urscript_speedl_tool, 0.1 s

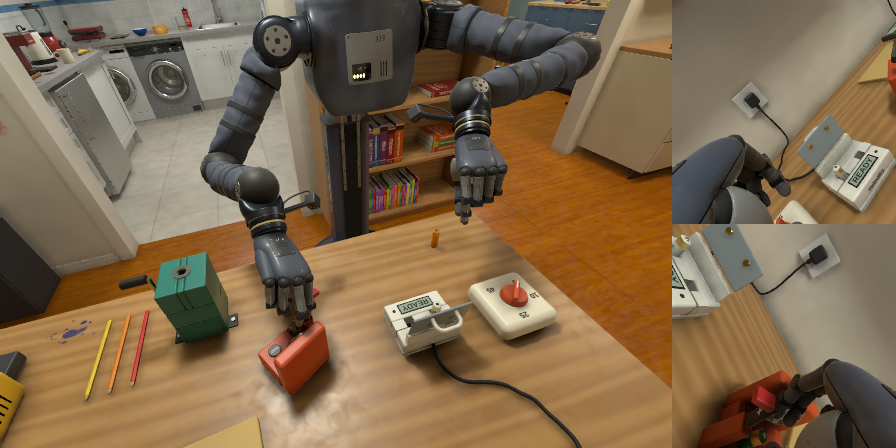R -101 431 296, -11 91 -40, 60 -26 -76, 20, tips 15 30 124, 23 65 125, 6 65 125, -10 40 66, -21 39 59. L 204 346 437, -4 94 -34, 12 34 93, 14, tips 15 -26 125, 15 -67 126, 7 -43 74, -10 -40 66, -21 -39 59. Camera 513, -4 63 77, 100 7 0

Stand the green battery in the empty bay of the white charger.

speedl(in_tool([0.021, -0.015, 0.057, 0.00, 0.00, 0.00]), a=5) # right
rq_move(214) # right
set_thumb([-0.001, 0.045, -0.017]) # right
set_index([-0.002, -0.023, -0.009]) # right
set_middle([0.003, -0.023, -0.017]) # right
set_ring([-0.003, 0.000, -0.019]) # right
set_little([-0.001, 0.010, -0.007]) # right
speedl(in_tool([0.000, 0.000, 0.000, 0.00, 0.00, 0.00]), a=5) # left
rq_move(218) # left
set_thumb([0.000, 0.000, 0.000]) # left
set_index([0.000, 0.000, 0.000]) # left
set_middle([0.000, 0.000, 0.000]) # left
set_ring([0.000, 0.000, 0.000]) # left
set_little([0.000, 0.000, 0.000]) # left
